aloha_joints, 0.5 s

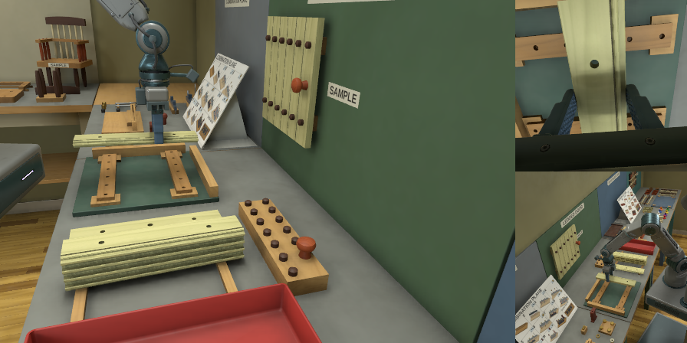R joints -61 29 -38 116 26 44 -5, 441 224 939, -1 0 -100, 22 -98 0, 55. Torso joints 525. Base. Camera 581 -661 1212, 11 92 -38, 99 -10 5
[-1.062, 0.505, -0.660, 2.026, 0.452, 0.763, -0.094, 0.50, 0.525, 0.000, 0.000, 0.000]

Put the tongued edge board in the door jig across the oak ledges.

[-1.194, 0.619, -0.585, 1.866, 0.476, 0.802, 0.133, 0.34, 0.525, 0.000, 0.000, 0.000]
